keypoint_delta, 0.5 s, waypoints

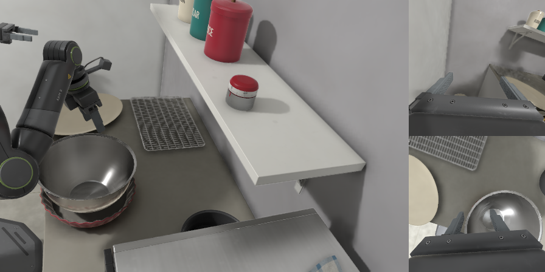R -215 553 729, 26 96 14, 68 -8 -73, 60. L -618 589 1302, 98 7 20, 21 -18 -96, 110. Camera 1565, 10 60 79, 99 -17 0

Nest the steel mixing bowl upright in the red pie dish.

done
